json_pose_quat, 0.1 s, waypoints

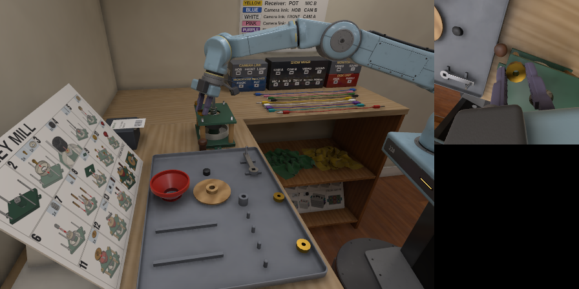R 817 -23 143, 25 25 -94, 71 -71 -1, 25. Camera 710 713 451, 8 -86 -50, -100 -9 0
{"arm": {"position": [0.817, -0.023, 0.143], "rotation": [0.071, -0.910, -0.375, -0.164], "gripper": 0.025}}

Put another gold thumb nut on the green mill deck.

{"arm": {"rotation": [0.070, -0.909, -0.375, -0.165], "gripper": 0.022}}
